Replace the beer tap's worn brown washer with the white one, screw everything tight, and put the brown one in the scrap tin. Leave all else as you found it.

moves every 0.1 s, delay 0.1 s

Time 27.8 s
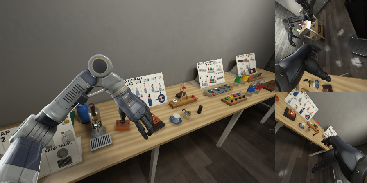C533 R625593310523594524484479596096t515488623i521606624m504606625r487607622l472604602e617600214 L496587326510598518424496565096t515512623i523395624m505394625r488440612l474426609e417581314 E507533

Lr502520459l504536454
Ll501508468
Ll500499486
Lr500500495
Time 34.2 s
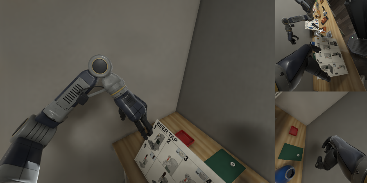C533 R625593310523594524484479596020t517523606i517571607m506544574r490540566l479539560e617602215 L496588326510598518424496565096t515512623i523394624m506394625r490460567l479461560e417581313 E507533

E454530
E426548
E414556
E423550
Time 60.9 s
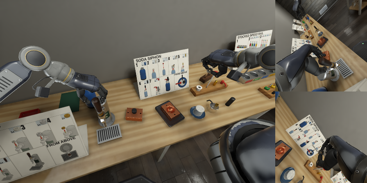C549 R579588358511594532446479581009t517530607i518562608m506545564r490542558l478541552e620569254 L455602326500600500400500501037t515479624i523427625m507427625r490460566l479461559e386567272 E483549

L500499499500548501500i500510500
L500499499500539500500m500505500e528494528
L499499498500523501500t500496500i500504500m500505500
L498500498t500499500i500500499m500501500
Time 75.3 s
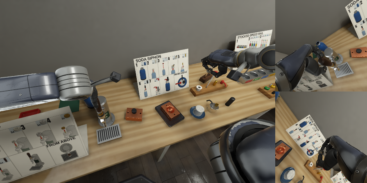C549 R579588358511594532446479581009t517530606i518562608m506545564r490542558l478541552e620569254 L455602326500600499522499402037t515479624i524427625m507427625r490460563l479461559e386542268 E483549

L500499499501545499500
L500499499500543499500r500500502
L499499500500541499500
L499499500500541499500e494526494
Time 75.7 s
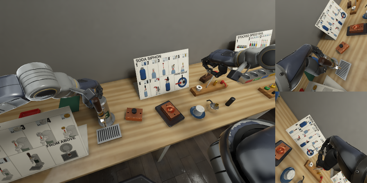C549 R579588358511594532446479581009t517530606i518562608m506545564r490542558l478541552e620569254 L455602326499600499456499410037t515479624i524427625m507427625r490460565l479461560e378552258 E483549

L499500499500542499500e500523503
L499499499500543499500
L500500499500546500500e511522522
L500500499501552500500
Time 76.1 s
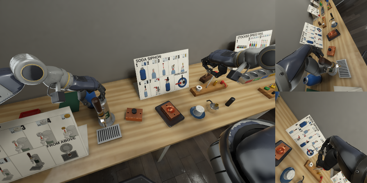C549 R579589358511594532446479581009t517530606i518562608m506545564r490542558l478541552e620569254 L455602326500600499411500454037t515479624i524427625m507427625r490460566l479461560e380563262 E483549

L500499499501555500500e525511538
L500500499500555500500t500499500i499502500m500502500
L500500499500551500500t500490500i499505500m500505500e532497538
L500500498500545500500i500505500m500505500
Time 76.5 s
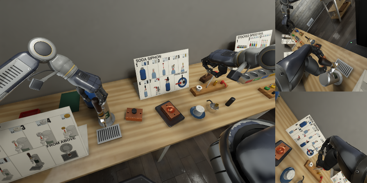C549 R579588358511594532446479581009t517530606i518562608m506545564r490542558l478541552e620569254 L455602326501600500405501532036t515479624i524428625m507428625r490460566l479461560e391565278 E483549

L500499498500530501500t500496500i500505500m500505500
L500499498500513501500t500502500i500505500m500506500
Lt499498500i500501500m500501500
Lt499489497i500502499m499502498r500500499l500500499
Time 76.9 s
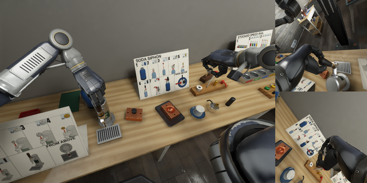C549 R579588357511594532446479581009t517530606i518562608m506545564r490542558l478541552e620569254 L455601326501600499423501564027t516476625i524434626m507434626r490460566l479461560e397564283 E483549

Lt500482495i499504498m499505497r500500497l501500497
Lt501483495i499505498
Lt501483495i499507498m500508497r500500497l501499497
L500499498501490500500r499500497l501500497e492498493
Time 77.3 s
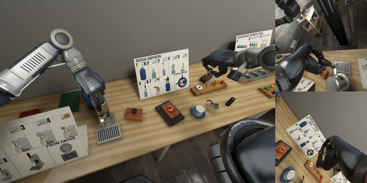C549 R579588357511594532446479581009t517530606i518562608m506545564r490542558l478541552e620569254 L455602326500600499423501564025t516473624i523433625m506433625r491460563l479461557e397564283 E483549

L500499498501476500500l500500498
L500499498500462500500r500500497l500500498
L499498499500451500500e470502466
L499498499500446500500r500499497l500499498
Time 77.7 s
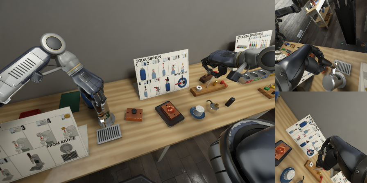C549 R579589357511594532446479581009t517530606i518562608m506545564r490542558l478541552e620570254 L455602326500600500406500535024t516473624i524434625m506433625r490460560l479461554e390566277 E483549

L499498499501445500500e474489462
L499498499501449500500e480478467
L499498499501454499500r500499499l500499499e487464473
L499498500501457500500
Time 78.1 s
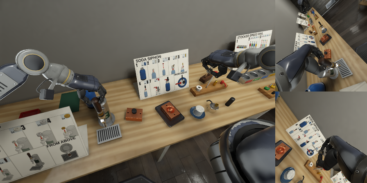C549 R579588358511594532446479581009t517530606i518562608m506545564r490542558l478541552e620569254 L455602326499600500413499450024t516473624i524434625m506433625r490459557l479460552e378556259 E483549

L499498499500459500500
L499498499500461500500r499499499l500499499e503482501
L499498499500461500500e505505513
L500499499500457500500e510508524
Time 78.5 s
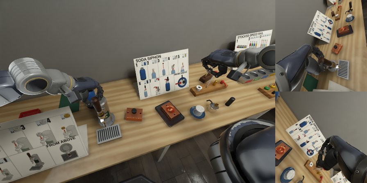C549 R579588358511594532446479581009t517530606i518562608m506545564r490542558l478541552e620569254 L455601326499600500450499413024t516472624i524433625m506433625r490458557l478459551e378546257 E483549

L500499499500454500500
L500498499500450500500
L500498499500447501500
L500498499500445501500e546488546
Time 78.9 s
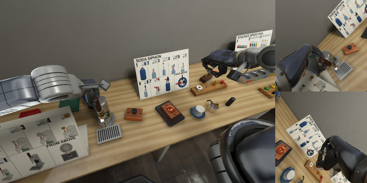C549 R579588358511594532446479581009t517530606i518562608m506545564r490542558l478541552e620569254 L455601326501600500526499403024t516472624i524433625m506433625r489458556l478458551e390544274 E483549

L500499499500445501500e547487540
L499499498499451501500e543483529
L499498498499461501500e535479517
L499492498499480501500e520480505
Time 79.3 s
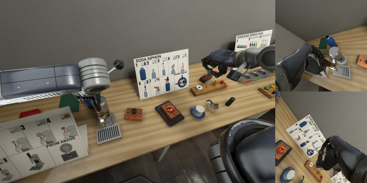C549 R579589358511594532446479581009t517530606i518562608m506545564r490542558l478541552e620569254 L455601326501600500581500442024t516472624i524433625m506433625r489458556l478458551e403539285 E483549

L499486497500498501500e505486497
L499484497500510500500e494493493
L500486499500517500500e489499492
L503490500500519500500
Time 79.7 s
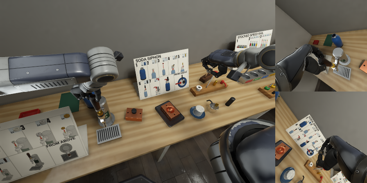C549 R579588357511594532446479581009t517530606i518562608m506545564r490542558l478541552e620569254 L455595326500600500585500448024t516472624i524433625m506433625r489458556l478458551e405533284 E483549

L506492500500518500500e491505496
L518498503500516500500
L534506507500513500500
L545513510500512500500
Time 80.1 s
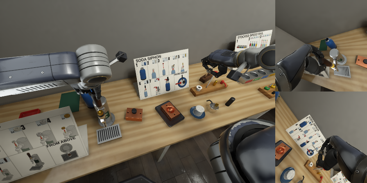C549 R579588358511594532446479581009t517530606i518562608m506545564r490542558l478541552e620569254 L459593327500600500571500430024t516472624i524433625m506433625r489458556l478458551e405535284 E483549

L548518511500511500500e535512523
L547522511500511499500e536512520
L544525510500510499500e534516518
L540528508501512499500e531518515
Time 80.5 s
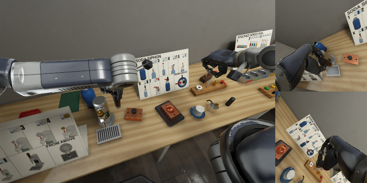C549 R579588357511594532446479581009t517530606i518562608m506545564r490542558l478541552e620569254 L482602333500600499556500417024t516472624i524433625m506433625r489458556l478458551e422541295 E483549

L537530508501515500500e525522512
L535532508501517500500e521526510
L534534508500517499500e520527508
L534537507500518499500e519524506
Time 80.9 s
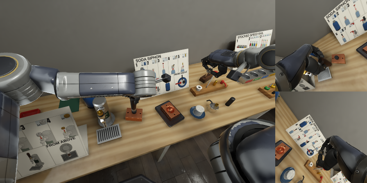C549 R579588357511594532446479581009t517530606i518562608m506545564r490542558l478541552e620569254 L498616337499600499536500407024t516472624i524433625m506433625r489458556l478458551e433552300 E483549

L533540507501518499500e519522504
L533540507501518499500
L533540507501518499500
L527536506501516499500e517523500
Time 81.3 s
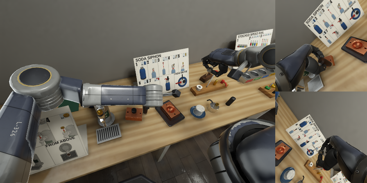C549 R579587357511594532446479581009t517530606i518562608m506545564r490542558l478541552e620568254 L514632341499600499509499400024t516472624i524433625m506433625r489458556l478458551e442561301 E483549

L520533505500514499500e513519499
L512526503500509499500e511515499
L506521501e509513499
L503516501
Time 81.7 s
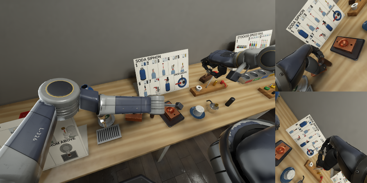C549 R579588357511594532446479581009t517530606i518562608m506545564r490542558l478541552e620569254 L522647343499600499492499400024t516472624i524433625m506433625r489458556l478458551e447569301 E483549

L502517499
L501517499
L499517499
L499516499
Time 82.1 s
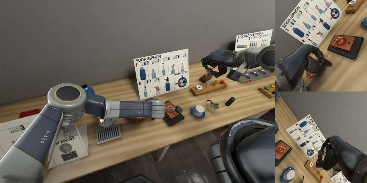C549 R579588357511594532446479581009t517530606i518562608m506545564r490542558l478541552e620569254 L523654343500600499492499400024t516472624i524433625m506433625r489458556l478458551e449573300 E483549

L499515499
L499510498
Le503499500
hold
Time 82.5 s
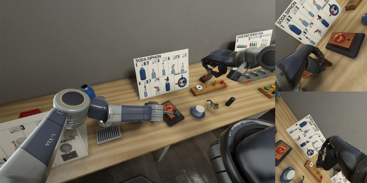C549 R579588357511594532446479581009t517530606i518562608m506545564r490542558l478541552e620569254 L523661343500600500492500400024t516472624i524433625m506433625r489458556l478458551e450577299 E483549

L500499499
Lt501486497i499506499m500507498
Lt501494499i500503500m500503499
Lt500501500i500499500m500499500
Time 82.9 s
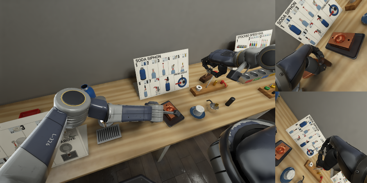C549 R579588357511594532446479581009t517530606i518562608m506545564r490542558l478541552e620569254 L523661343500600500492500400025t516473624i524433625m506432625r489458556l478458551e451576300 E483549

L499500499t500502500i500498500m500498500
L499500499500499500500t500503500i500497500m500497500
Lt500503500i500496500m500496500
Lt500509500i500491500m500492500r500500503l501502502
L499492499m500493500r500501504l500501503
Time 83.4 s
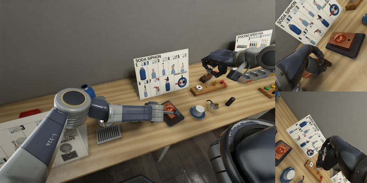C549 R579588357511594532446479581009t517530606i518562608m506545564r490542558l478541552e620569254 L523661343500600499493499400033t516477624i524429625m506428625r489458556l478458551e451576299 E483549

L499482498m500495500r501503504l501502506
L499473499r500501505l500500504
L500469499i500499500r500501505l500500502e496482503
Rt501501500 L500471499r500500504l500500502
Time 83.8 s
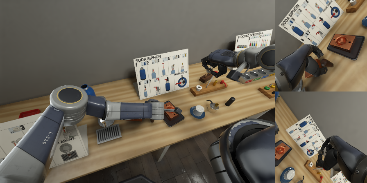C549 R579588357511594532446479581009t517530606i518562608m506545564r490542558l478541552e620569254 L523652343500600500493500400047t515484624i524422625m507422625r490460562l478460557e448571301 E483549

L499478498
L499487498r500500502
Lr500500501l501500501
hold
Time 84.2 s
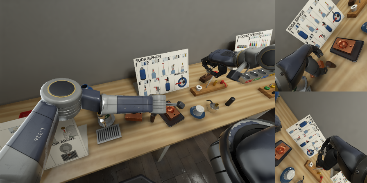C549 R579588357511594532446479581009t519529607i518562608m506545564r490542558l478541552e620569254 L523645343500600500493500400047t516484624i524422625m507422625r490460566l478460558e447568301 E483549

hold
L500499499t500501500i500499500l500501501
Lt499506501i498493501m499507497
Lt499515501i496484501m498525482
Lt499522500i494478500m499533463
Lt501521498i494481498m501524458
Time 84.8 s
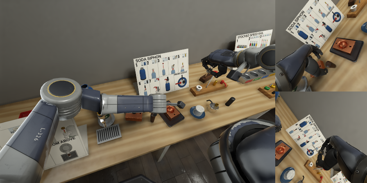C549 R579588357511594532446479581009t519529607i518562608m506545564r490542558l478541552e620569254 L523645343500600499493499400055t515495626i521410627m505441613r490460566l478461560e447568301 E483549

Lt501513497m501509470
Li497496498m501502489
Lm500500495
hold
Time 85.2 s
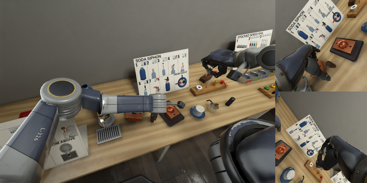C549 R579588357511594532446479581009t519529607i518562608m506545564r490542558l478541552e620569254 L523644343500600499493499400069t516511623i515397625m506457577r490460566l478461560e447568301 E483549

hold
Rt499502498 Li500496499
hold
hold
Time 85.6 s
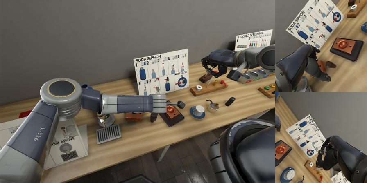C549 R579588357511594532446479581009t519530607i518562608m506545564r490542558l478541552e620569254 L523644343500600499493499400070t515512623i515398625m506456575r490460566l478461560e447568301 E483549

L493494497502506500500t499486502i500509502
L486489495503512500500t499482502i500511502
L481486494503516500500t500484501i500514501e468486499
L480485493502518501500t500488500i500511500e469483498
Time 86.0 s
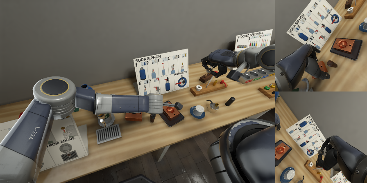C549 R579588357511594532446479581009t518530606i518562608m506545564r490542558l478541552e620569254 L519642342500600502481502402052t515498625i515405626m506457574r490460566l478461560e438564301 E483549

L480485493502518501500t500488500i500510500e468486497
L481486493503518500500t500487500i500510500e468488494
L482485494503519500500t500495500i500510500e469485492
L481487494503519501500t500498500i500510500e472486491
